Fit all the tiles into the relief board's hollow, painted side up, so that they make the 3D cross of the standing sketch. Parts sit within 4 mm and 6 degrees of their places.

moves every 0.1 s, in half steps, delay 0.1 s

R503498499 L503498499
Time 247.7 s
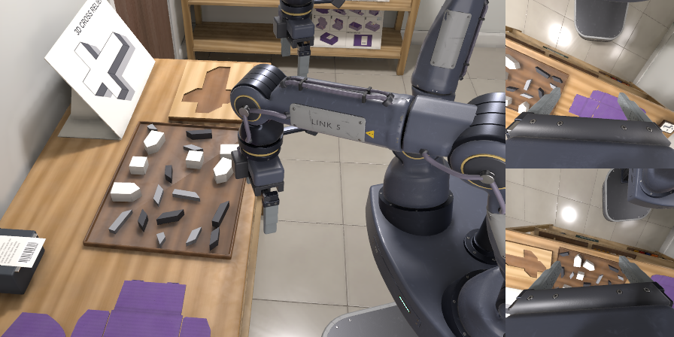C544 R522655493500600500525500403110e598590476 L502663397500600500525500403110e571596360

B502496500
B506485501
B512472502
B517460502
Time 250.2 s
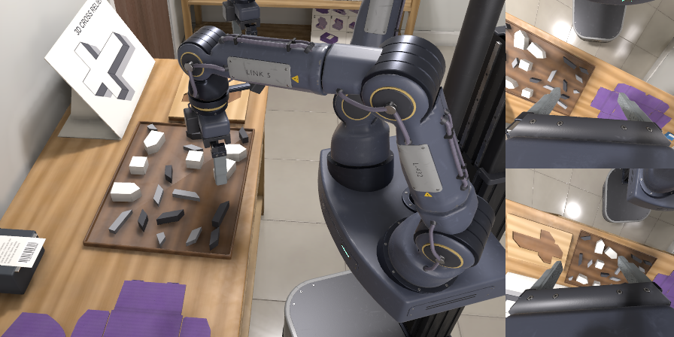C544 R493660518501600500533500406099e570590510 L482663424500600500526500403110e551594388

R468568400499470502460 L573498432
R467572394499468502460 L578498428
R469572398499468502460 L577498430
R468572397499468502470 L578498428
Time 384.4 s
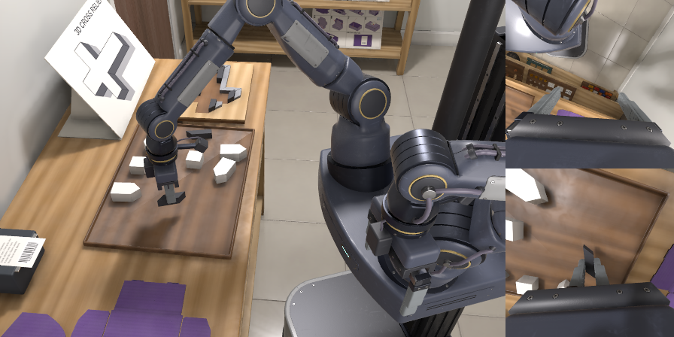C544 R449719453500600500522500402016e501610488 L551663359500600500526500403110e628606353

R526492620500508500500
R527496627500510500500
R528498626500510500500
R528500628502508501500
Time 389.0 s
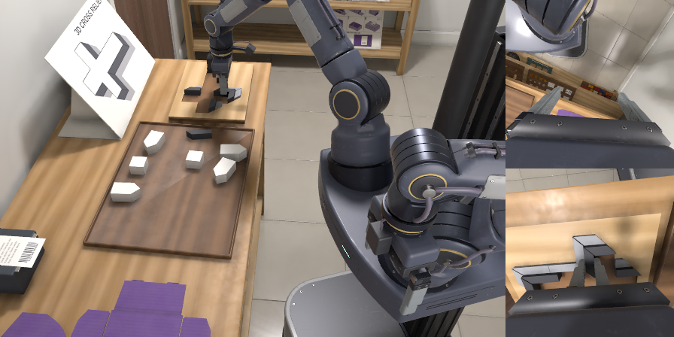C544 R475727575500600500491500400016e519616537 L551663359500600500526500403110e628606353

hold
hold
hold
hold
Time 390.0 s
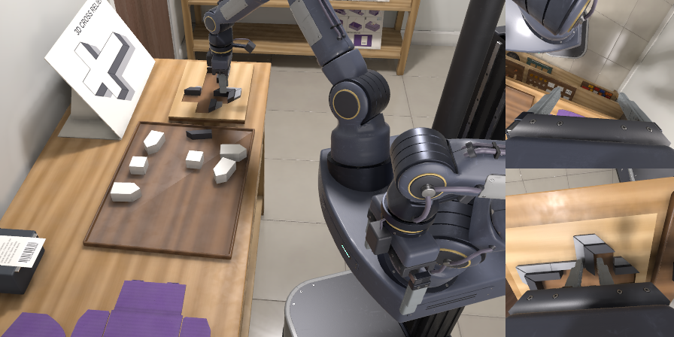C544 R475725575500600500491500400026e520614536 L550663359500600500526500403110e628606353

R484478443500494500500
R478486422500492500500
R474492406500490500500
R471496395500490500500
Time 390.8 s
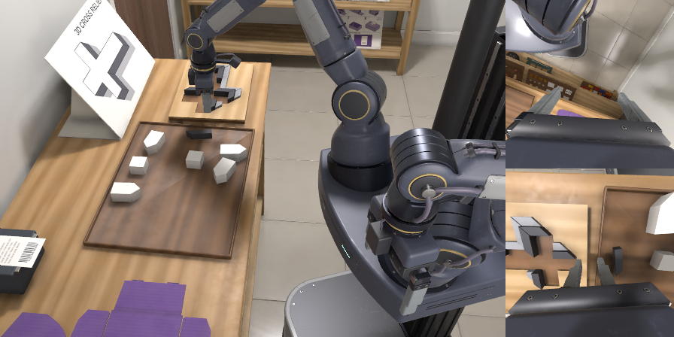C544 R465718539500600500504500400029e519606523 L551663359500600500526500403110e628606353

R484510438500494500500
R490514463499496502500
R496514483
R500514496
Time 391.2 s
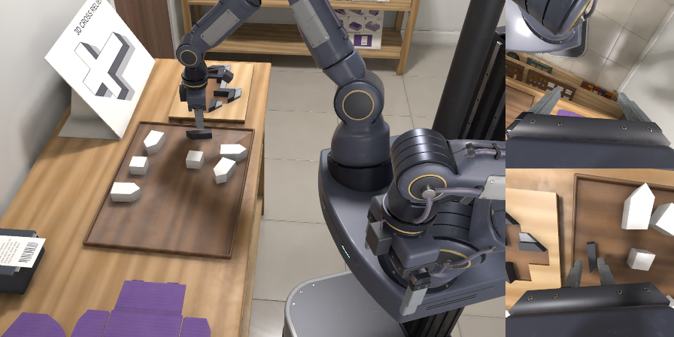C544 R460721526500600501508501400029e515606518 L550663359500600500526500403110e628606353

R502508501
R502504501
hold
hold
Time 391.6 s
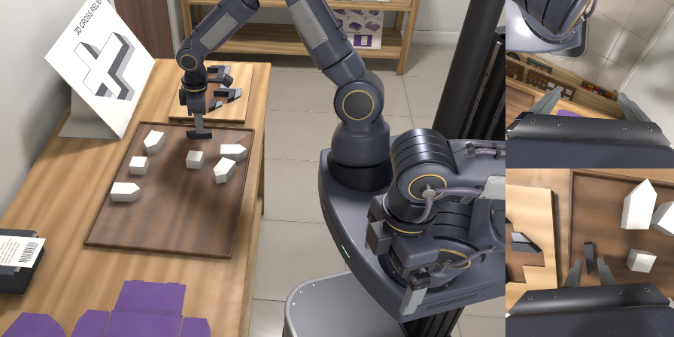C544 R460723525500600500509500400029e514607519 L551663359500600500526500403110e628606353

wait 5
R502506501
R499512502
R499518502
R502522501
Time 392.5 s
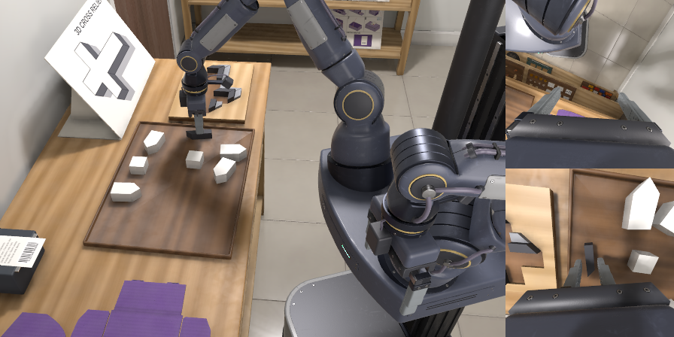C544 R460724525500600500509500400029e513608519 L551663359500600500526500403110e628606353

R503516499
R503508499
hold
hold
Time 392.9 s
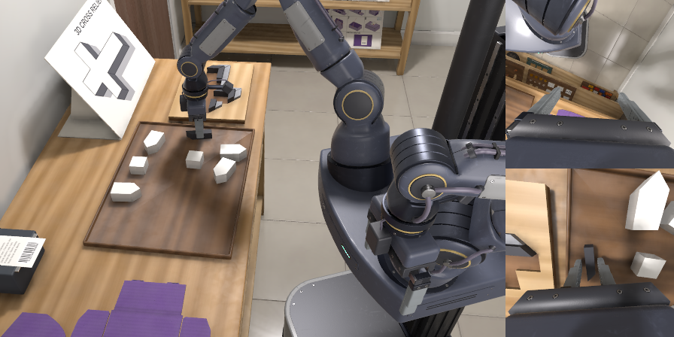C544 R460728525500600500509500400029e511610519 L550663359500600500526500403110e628606353

R500500500500500500480
hold
hold
hold
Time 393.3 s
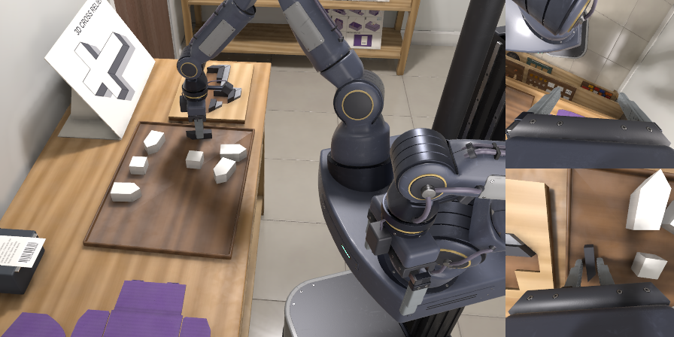C544 R460728525500600500509500400027e511610519 L550663359500600500526500403110e628606353

hold
hold
R503498499
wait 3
R500478500
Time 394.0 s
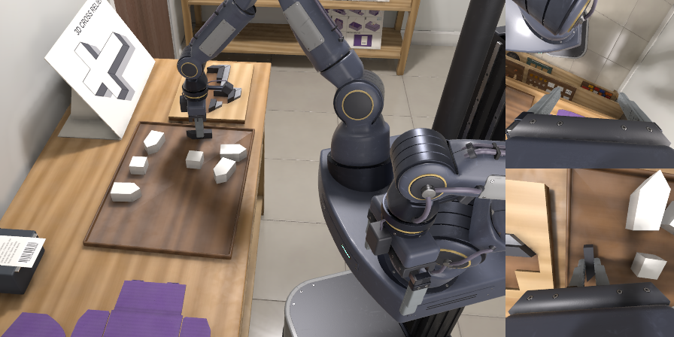C544 R460728525500600500509500400016e511610519 L551663359500600500526500403110e628606353

R501460503500498500500
R505456515500490500500
R507458530500478500500
R509468553500464500500
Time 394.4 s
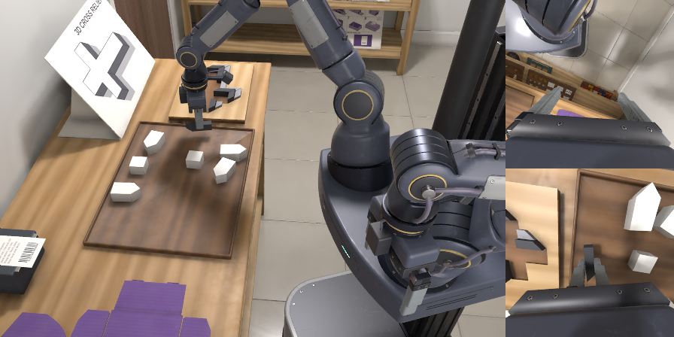C544 R460721527500600500514500401016e515607519 L551663359500600500526500403110e628606353

R511480573500450500500
R515488589500438500500
R517492598500432500500
R516496602500430500500
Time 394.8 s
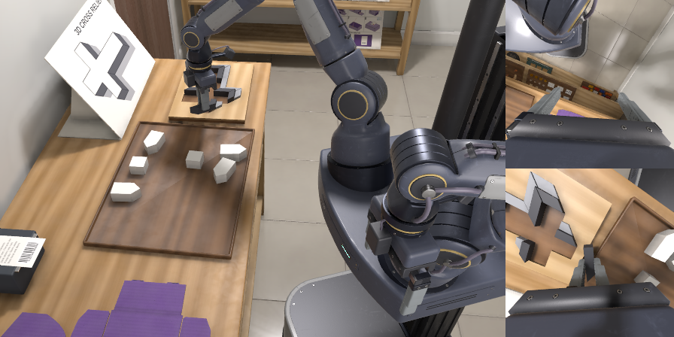C544 R463717544500600500553500415016e520607525 L551663359500600500526500403110e628606353

R516500599500430500500
R516500602502428501500
R516500599502430501500
R513500588500438500500
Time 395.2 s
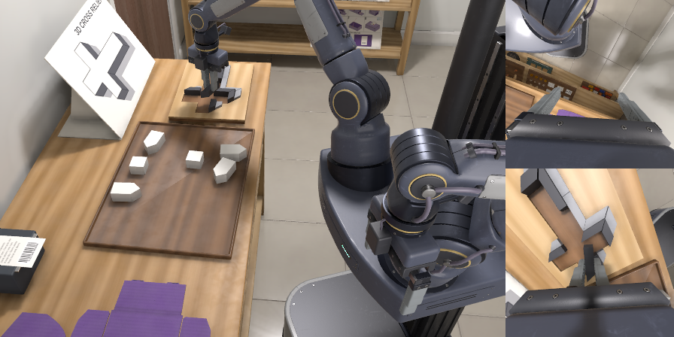C544 R466717564500600500586500448016e522613535 L551663359500600500526500403110e628606353

R512502576500448500500
R509504553502462501500
R507508535502474501500
R504508517502486501500
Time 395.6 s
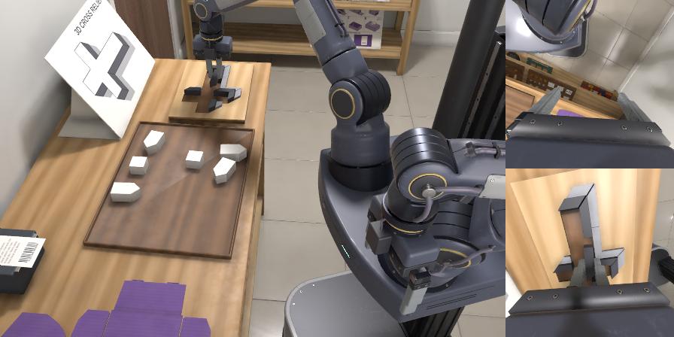C544 R468718582500600500599500487016e524619543 L551663359500600500526500403110e628606353

R502508504
R501504498
R501502498
hold
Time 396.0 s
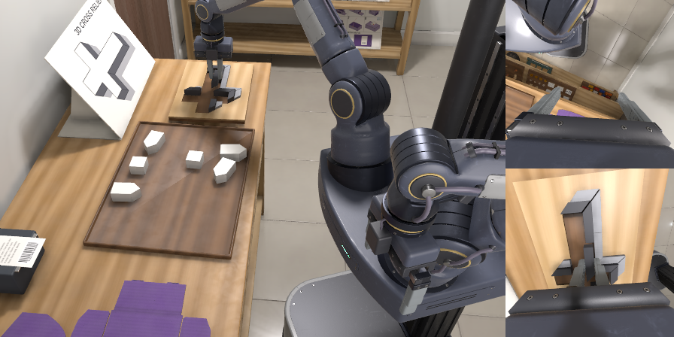C544 R469720583500600500600500491016e524621544 L551663359500600500526500403110e628606353

hold
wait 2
R503500499500498500500
R503502499
R501506498
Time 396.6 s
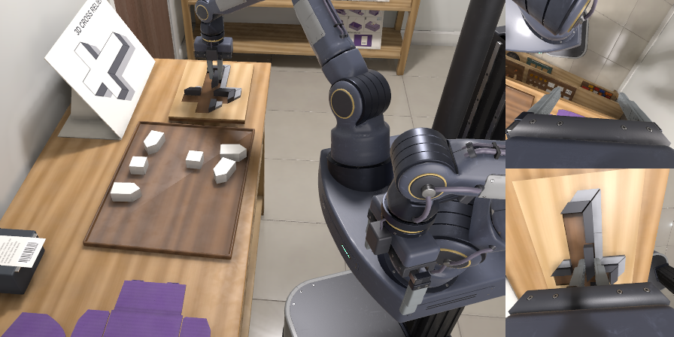C544 R469720583500600500600500492016e523621544 L551663359500600500526500403110e628606353

R501510498
R501516498
R501520498
R503520499
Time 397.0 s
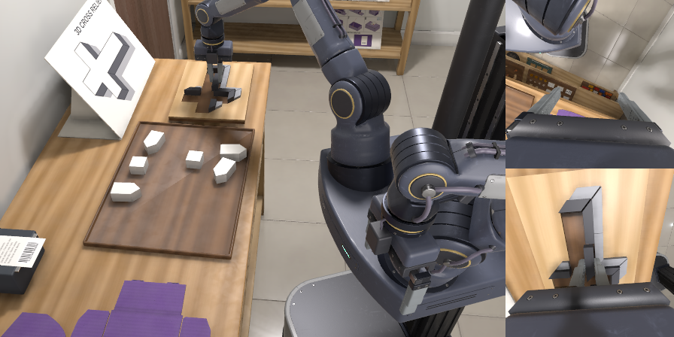C544 R469723583500600500600500492016e523622545 L551663359500600500526500403110e628606353

R503516499
R504510500
R507506500
R507502500
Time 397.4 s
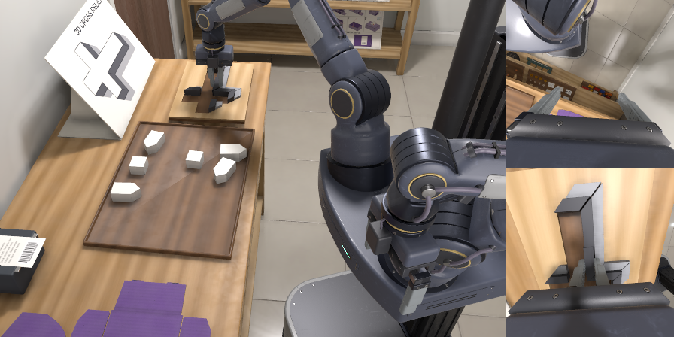C544 R469727583500600500600500492016e522624546 L551663359500600500526500403110e628606353

R503500499
hold
hold
R503500499500500500510
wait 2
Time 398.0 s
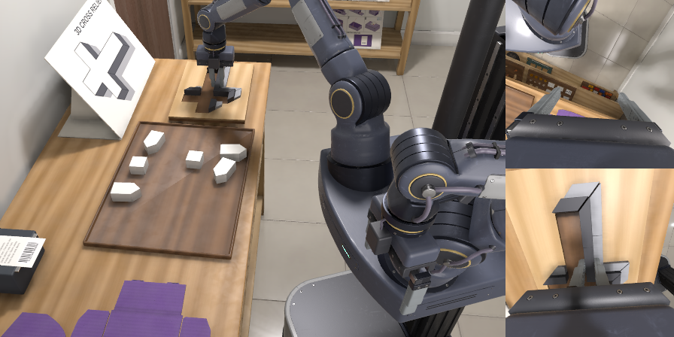C544 R470727583500600500600500492016e522624546 L551663359500600500526500403110e628606353

hold
hold
hold
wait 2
R500480500
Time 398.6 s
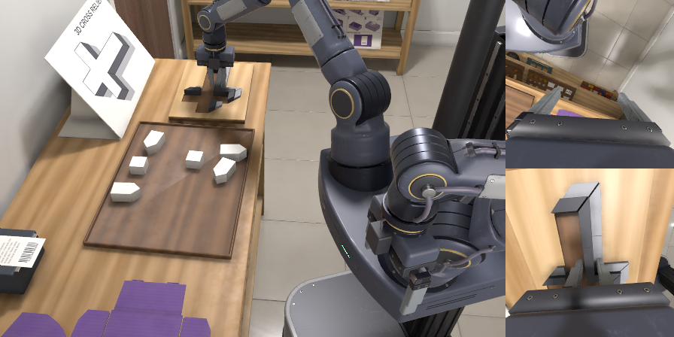C544 R470727583500600500600500492026e522624546 L551663359500600500526500403110e628606353

R500464496500500500525
R504462482500508500500
R509470463500520500500
R512476439500534500500
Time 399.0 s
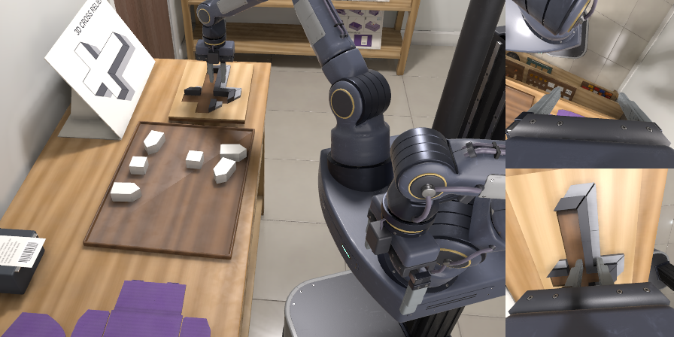C544 R470721581500600500599500487026e524620544 L551663359500600500526500403110e628606353

R516482418500544500500
R519490398500554500500
R523494384500562500500
R524496383500564500500
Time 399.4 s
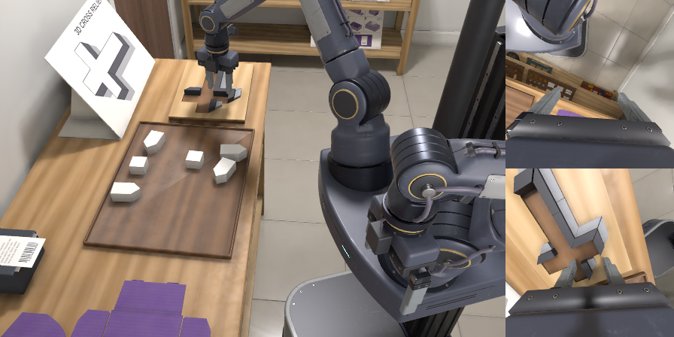C544 R473718561500600500588500453051e526610535 L551663359500600500526500403110e628606353

R525498381498566499500
R524498386498564499500
R523498380500566500500
R522498382500564500500
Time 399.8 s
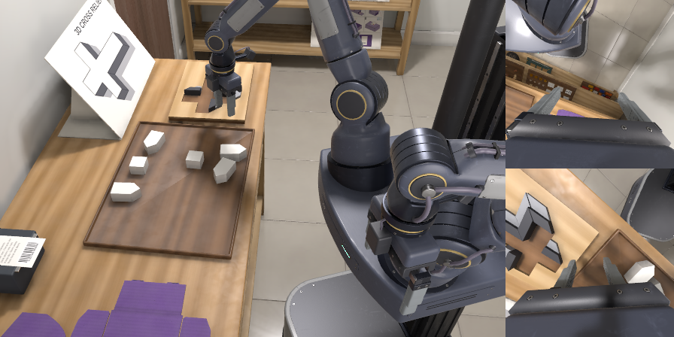C544 R479718536500600500556500417051e529602524 L551663359500600500526500403110e628606353

R523500384498564499500
R522500396498558499500
R518502415500548500500
R513506437500536500500e495498490
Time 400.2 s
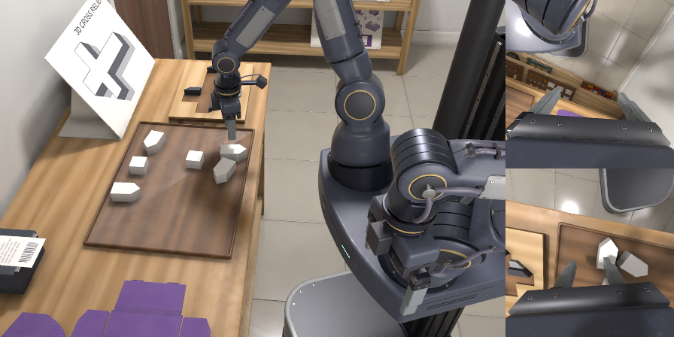C544 R483718512500600501514501401051e530597516 L551663359500600500526500403110e628606353

R509510459498524499500e492504495
R504510482497512501500e490504496
R501508494
R502506501
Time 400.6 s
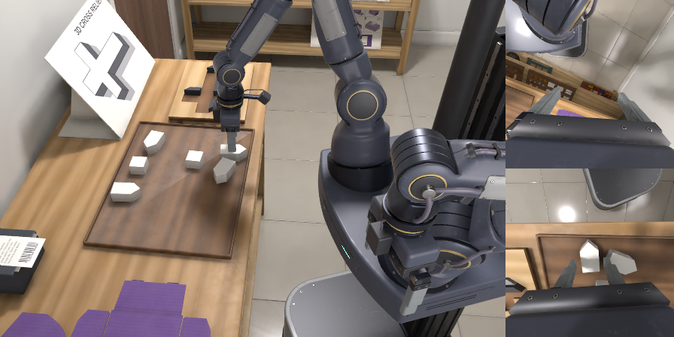C544 R484720504500600500499500400051e528597514 L551663359500600500526500403110e628606353

hold
hold
hold
R497506501500498500497
R494514499
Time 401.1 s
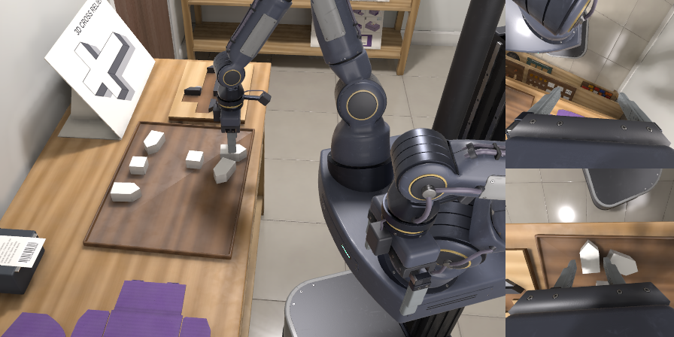C544 R484721504500600500499500400051e528598514 L551663359500600500526500403110e628606353

R496520500
R500522500
R502516501
R502510501
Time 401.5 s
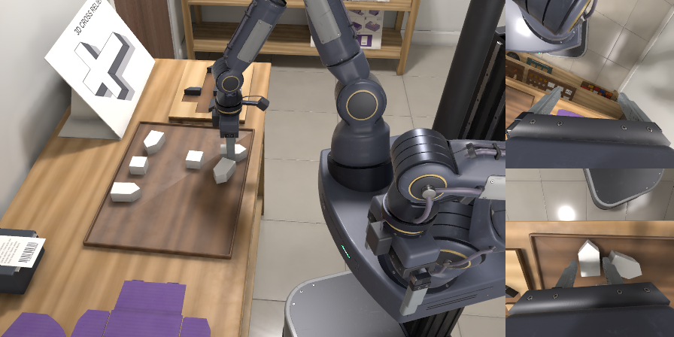C544 R484725504500600500500500400048e523600514 L551663359500600500526500403110e628606353

hold
hold
R500500500500500500482
hold
hold
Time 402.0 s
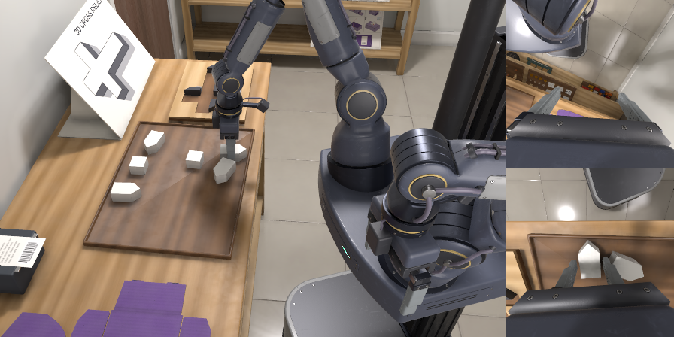C544 R483726504500600500500500400048e522600514 L551663359500600500526500403110e628606353

hold
hold
hold
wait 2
R502484501
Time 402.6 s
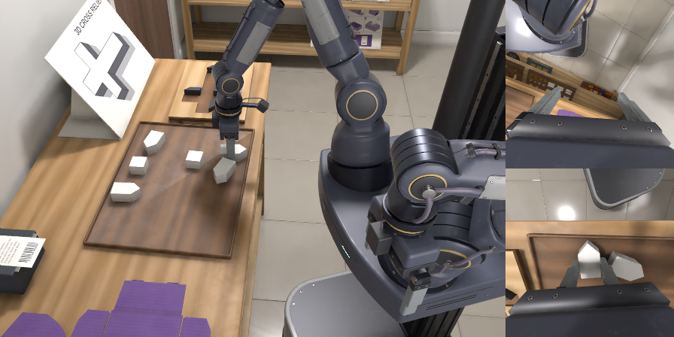C544 R483727504500600500500500400038e522600514 L551663359500600500526500403110e628606353

R502468501
R503456499
R502452501500498500500
R494460513500488500500
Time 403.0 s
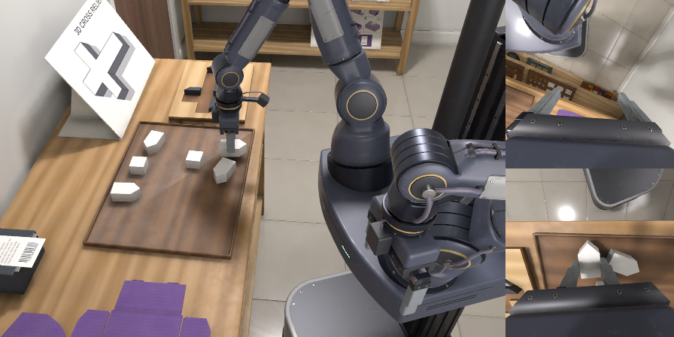C544 R484721504500600500500500400038e527598514 L551663359500600500526500403110e628606353

R486478529500478500500
R480488551500462500500
R471492569500446500500
R465496582500436500500
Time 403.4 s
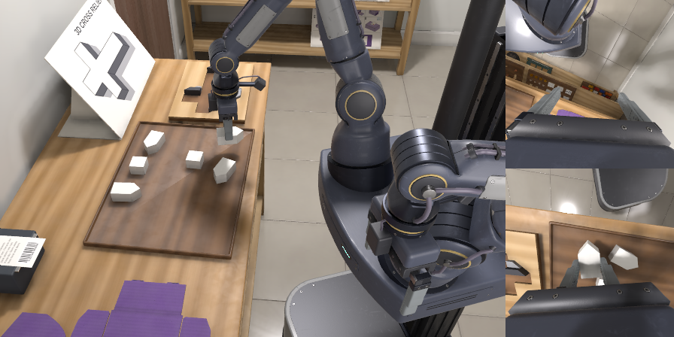C544 R481715511500600500518500402038e531597516 L551663359500600500526500403110e628606353

R461498593500428500500
R460498595502424501500
R460498595502424501500
R458498597502424501500
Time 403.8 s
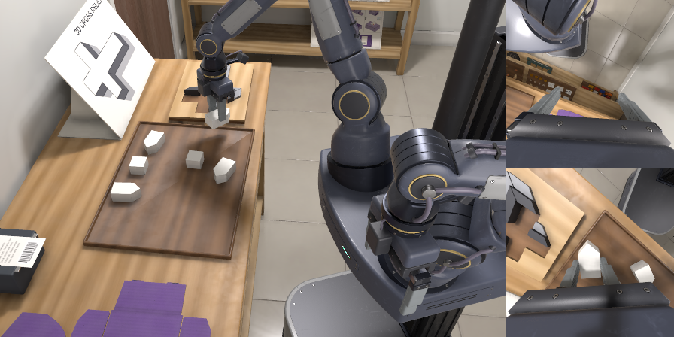C544 R472714530500600500565499424038e528601522 L551663359500600500526500403110e628606353

R461500593502426501500
R466502585502432501500
R471502569499444502500
R478504550499458502500
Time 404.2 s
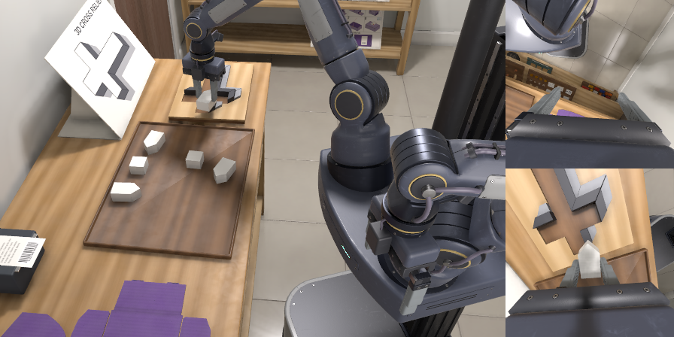C544 R463715550501600500595499469038e523609531 L551663359500600500526500403110e628606353

R486510534502472501500
R495510516502486501500
R500508504
R500504500
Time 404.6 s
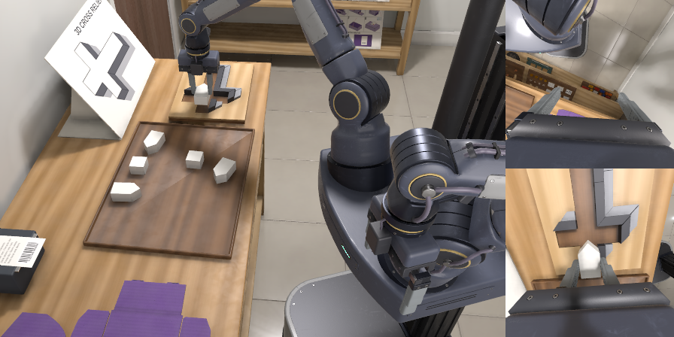C544 R460716558500600500600500491038e520614535 L551663359500600500526500403110e628606353

R501502498
hold
hold
hold
R503500499
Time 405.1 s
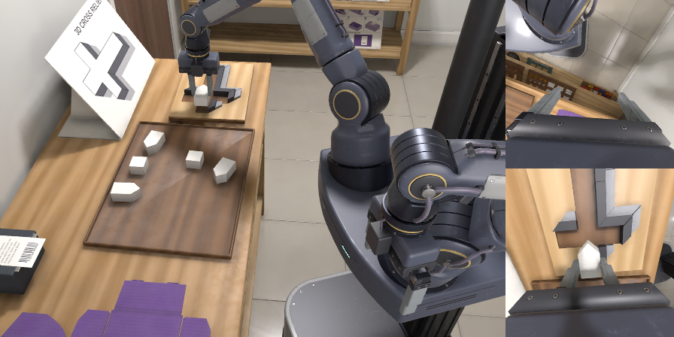C544 R460718558500600500600500491038e520614535 L551663359500600500526500403110e628606353

R504502498
R503508499
R503512499
R503516499
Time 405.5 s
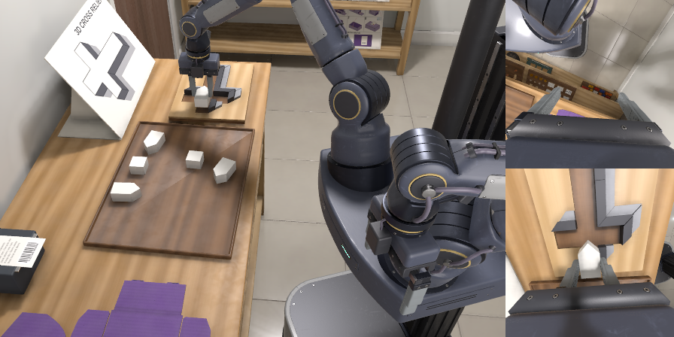C544 R460719558500600500600500491038e520615535 L551663359500600500526500403110e628606353

R501518498
R501520498
R500518500
R503512499
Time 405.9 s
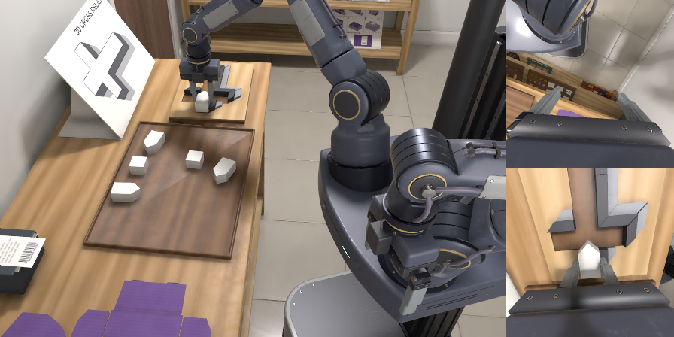C544 R460724558500600500600500491038e518617536 L551663359500600500526500403110e628606353

R502504497
R502500497
R501500498
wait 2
R501502498500500500510
hold
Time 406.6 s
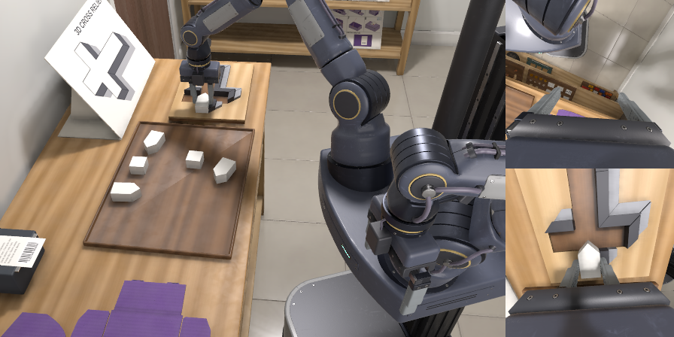C544 R460725558500600500600500491038e518618537 L551663359500600500526500403110e628606353

hold
hold
hold
hold
R502480501
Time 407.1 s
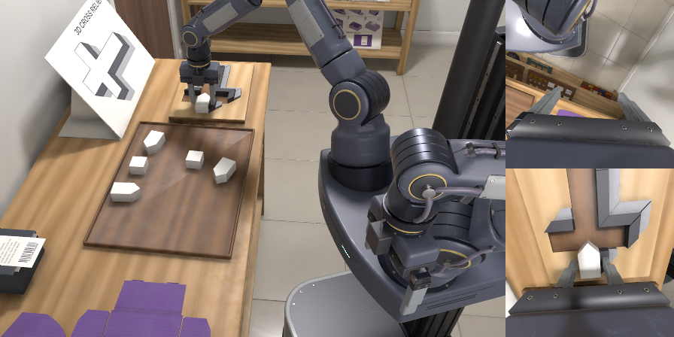C544 R460725558500600500600500491048e517618537 L551663359500600500526500403110e628606353

R502464497500500500503
R501466479
R500480458
R499486431500502500500
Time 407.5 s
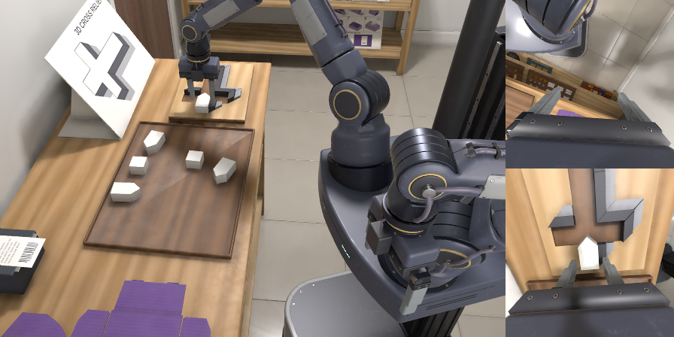C544 R460720555500600500600500491048e519615535 L551663359500600500526500403110e628606353

R500490406500504500500
R498494386500504500500
R498496371500504500500
R499496370500506500500
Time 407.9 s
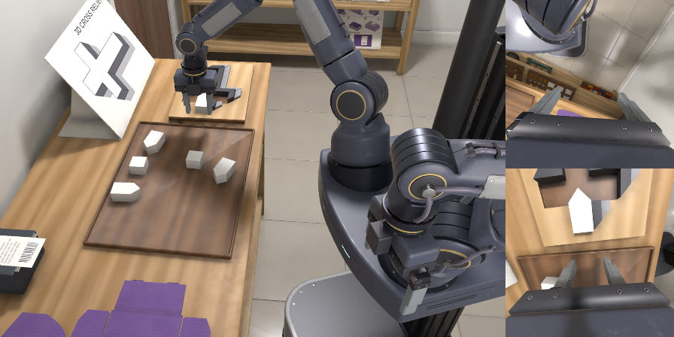C544 R459718533500600500599500489051e519610528 L551663359500600500526500403110e628606353

R501498371500506500500
R499500384
R500502398497504501500
R500506429e483504485
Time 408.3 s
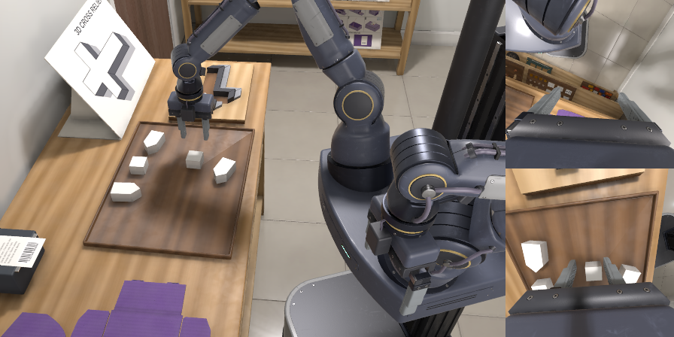C544 R459718506500600501599500485051e516607519 L550663359500600500526500403110e628606353

R501510453
R501510479500500500500
R501508494
R500504500
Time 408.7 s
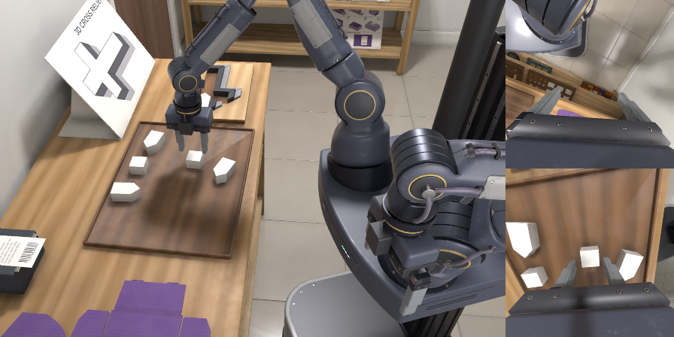C544 R459720497500600500599500484051e512607516 L550663359500600500526500403110e628606353

R502502501
R502500501
hold
hold
R502504501
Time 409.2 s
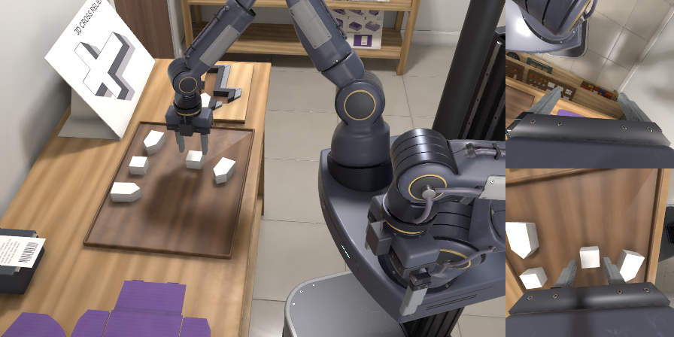C544 R459721497500600500599500484051e512608516 L551663359500600500526500403110e628606353

R503512499
R503520499
R503522499
R502516501
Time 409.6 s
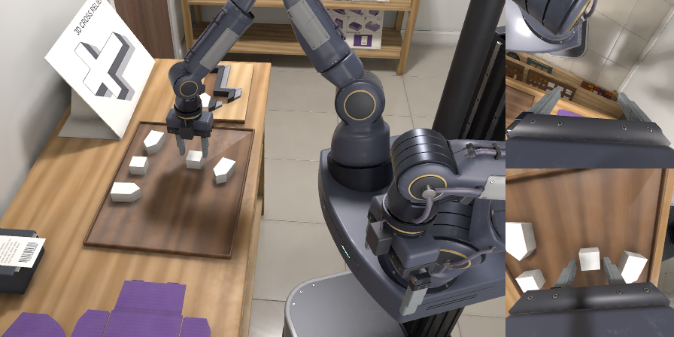C544 R459724497500600500599500484051e510609516 L551663359500600500526500403110e628606353

R502508501
hold
hold
R500498500500500500479
hold
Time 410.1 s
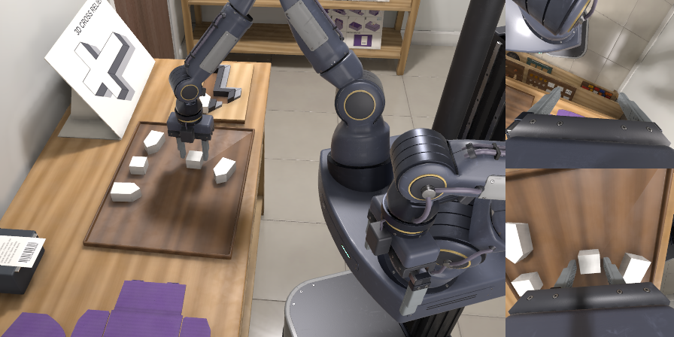C544 R459726497500600500599500484051e509610516 L550663359500600500526500403110e628606353

R503500499
hold
hold
hold
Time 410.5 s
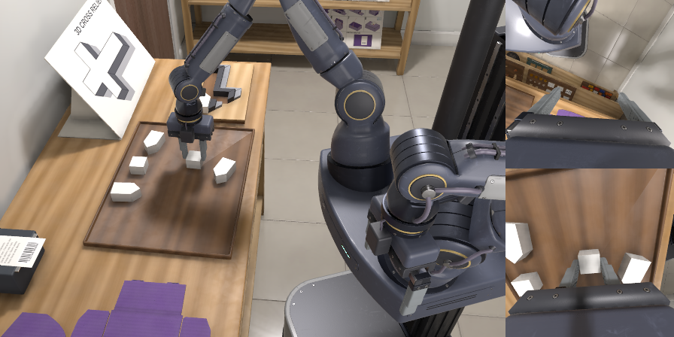C544 R459726497500600500599500484039e509610516 L550663359500600500526500403110e628606353

hold
hold
R502484501500500500490
R502468501
R500454500
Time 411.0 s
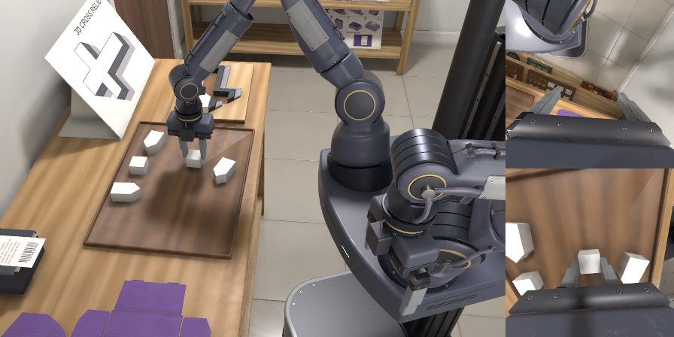C544 R459724497500600500599500484038e509610516 L550663359500600500526500403110e628606353

R501452503
R503458518
R503470540
R504480569500498500500
